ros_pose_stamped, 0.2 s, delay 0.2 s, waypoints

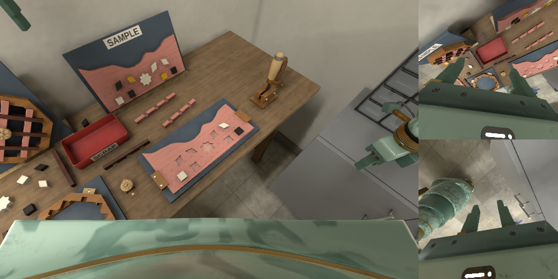R 303 -432 113, -1 0 -100, 30 -95 -1, 38. L 493 426 379, 0 0 -100, -1 -100 0, 97. Base. Head 0 60. Camera 106 -1 586, 50 0 -87, 0 -100 0
right_pose: {position: {x: 0.3027, y: -0.4319, z: 0.1126}, orientation: {x: -0.988, y: -0.153, z: 0.007, w: 0.003}}
right_gripper: {position: 0.0381}
left_pose: {position: {x: 0.4926, y: 0.4258, z: 0.3786}, orientation: {x: -1.000, y: 0.004, z: 0.001, w: 0.000}}
left_gripper: {position: 0.0970}
base: {forward: 0.0000, left: 0.0000, turn_left: 0.000}
head: {pan: 0.000, tilt: 1.051}

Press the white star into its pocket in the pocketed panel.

right_pose: {position: {x: 0.3028, y: -0.4317, z: 0.1134}, orientation: {x: -0.989, y: -0.148, z: 0.006, w: 0.003}}
right_gripper: {position: 0.0387}
left_pose: {position: {x: 0.4602, y: 0.4441, z: 0.3376}, orientation: {x: -1.000, y: 0.000, z: 0.000, w: 0.000}}
left_gripper: {position: 0.0870}
